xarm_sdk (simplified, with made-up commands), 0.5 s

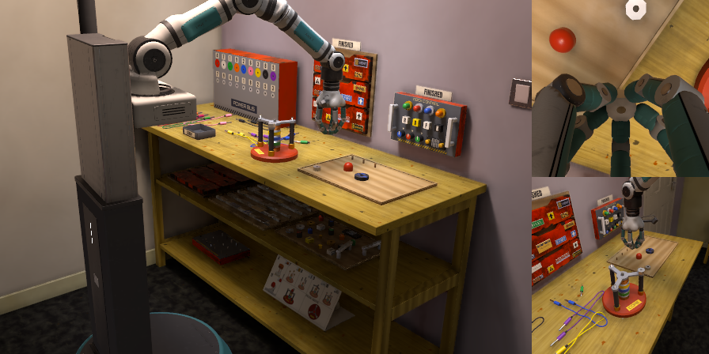R 716 -68 143, 0 0 -100, 30 95 0, 22, tips 0 -18 146, 19 -6 146, 13 16 146, -11 15 147, -18 -6 147. Base. Camera -574 -1649 704, 51 79 -35, 84 -54 1
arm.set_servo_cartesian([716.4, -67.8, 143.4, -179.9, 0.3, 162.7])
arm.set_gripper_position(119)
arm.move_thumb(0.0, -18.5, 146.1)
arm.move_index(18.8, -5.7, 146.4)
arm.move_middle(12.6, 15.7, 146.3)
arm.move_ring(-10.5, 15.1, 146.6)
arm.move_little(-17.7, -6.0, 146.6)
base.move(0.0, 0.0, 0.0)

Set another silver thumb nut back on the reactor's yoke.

arm.set_servo_cartesian([672.2, 33.2, 216.1, -179.9, 0.1, 216.2])
arm.set_gripper_position(38)
arm.move_thumb(0.0, -8.8, 140.8)
arm.move_index(3.9, -1.9, 138.7)
arm.move_middle(3.0, 3.8, 138.6)
arm.move_ring(-1.3, 2.6, 138.1)
arm.move_little(-3.2, -0.7, 138.2)
base.move(0.0, 0.1, 0.0)
